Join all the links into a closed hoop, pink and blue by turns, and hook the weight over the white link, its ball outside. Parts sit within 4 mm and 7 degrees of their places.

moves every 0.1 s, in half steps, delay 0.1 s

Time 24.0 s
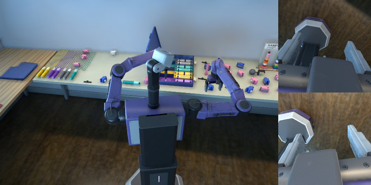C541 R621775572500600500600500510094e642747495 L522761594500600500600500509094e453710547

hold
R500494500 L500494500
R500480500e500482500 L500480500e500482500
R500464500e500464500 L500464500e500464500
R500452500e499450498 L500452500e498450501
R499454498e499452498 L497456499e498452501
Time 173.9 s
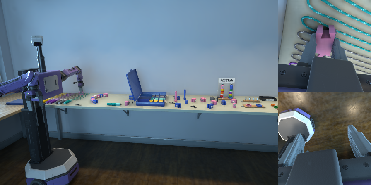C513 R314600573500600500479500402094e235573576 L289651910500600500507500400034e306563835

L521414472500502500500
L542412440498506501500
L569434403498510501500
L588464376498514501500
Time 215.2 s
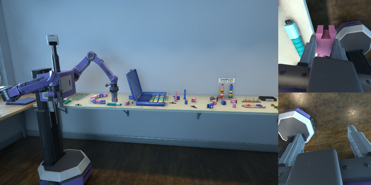C513 R354600565500600500480500402094e275573567 L430633740500600500447500415034e373521764

L485500528500488500500
L467498561500474500500
L447498599500458500500
L433500627500446500500
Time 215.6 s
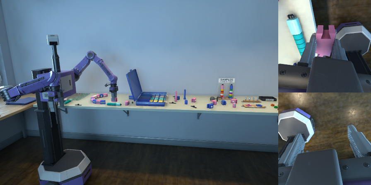C513 R355600565500600500481500402094e275572567 L426633748501600500458500409034e370518767

L423500646500438500500
L419500652501434502500
L417500652501434502500
L419500647501434502500
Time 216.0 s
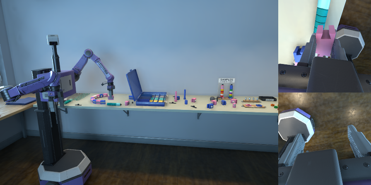C513 R355600565500600500481500402094e275572567 L413633772501600500493500400034e360513776

L431500627501444502500
L444500602501454502500
L465500564
R499500498 L483500533503486501500
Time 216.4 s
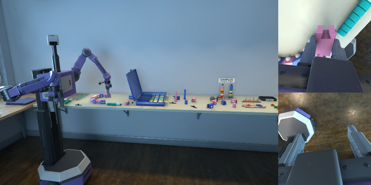C513 R355600565500600500481500402094e275572567 L403633790500600499521499402034e354511782

R500500500 L495500513
L498500505502498499500
R500500500
hold
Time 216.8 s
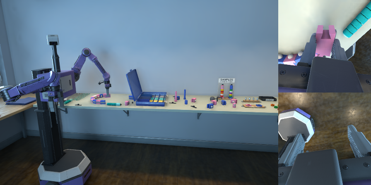C513 R355600565500600500481500402094e275573567 L403633792500600500523500403034e353511782

hold
L498522494
L494542490500502500500
L494554490
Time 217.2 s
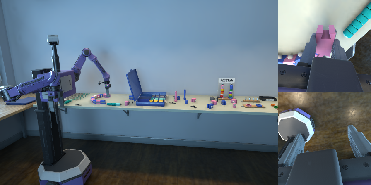C513 R355600565500600500481500402094e275573567 L402636791500600500522500403034e355512782

L495552493
L498550496
L499550498
R500500500 L500554500
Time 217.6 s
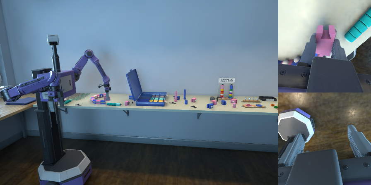C513 R355600565500600500481500402094e275573567 L402644790500600500522500402034e362516782

R500500500 L500556500
L500542500
hold
R500500500
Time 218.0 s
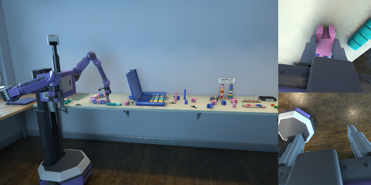C513 R355600565500600500481500402094e275573567 L402652790500600500522500402034e367521783

hold
hold
hold
L500500500498500501515
hold
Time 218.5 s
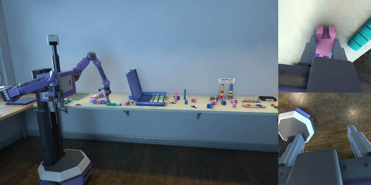C513 R355600565500600500481500402094e275573567 L402652790500600500522500402034e367521783

L500500500500500500500
hold
L500482500
L501452497
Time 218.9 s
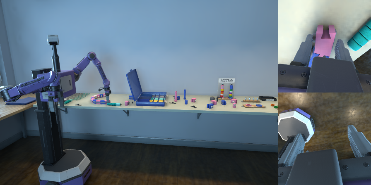C513 R355600565500600500481500402094e275573567 L402652790500600500522500402049e366520783

L513432473500506500500
L532434429500516500500e475464465
L551452386500528500500e502480447
L564474355501534502500e527498433
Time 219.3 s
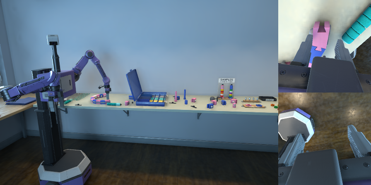C513 R355600565500600500481500402094e275572567 L405642784501600500517500401049e362515778

L572488343500538500500e541510425
L572496337498538501500
L572496337498538501500
L571496340498538501500
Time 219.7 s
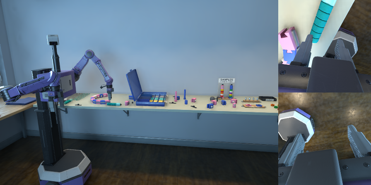C513 R355600565500600500481500402094e275572567 L416640759500600501496501400049e369517765

L565498353497534499500
L555498374497528499500
L539500411497520499500
L520500449
